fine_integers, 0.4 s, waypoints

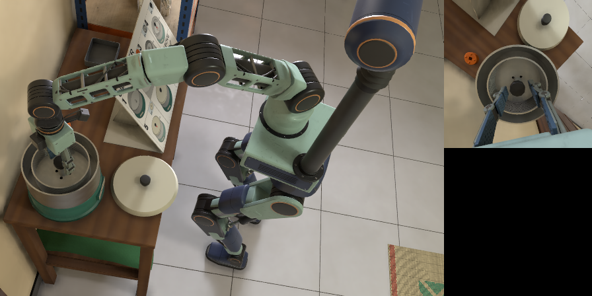R 548 375 181, -1 -1 -100, -92 39 1, 54. Base. Camera 122 874 1375, 3 -52 -86, -93 -33 17
54792,37479,18054,17333,-26041,-6,5432,0,0,0

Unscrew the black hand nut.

54793,37465,17363,17429,-26063,-3,5431,19,48,2
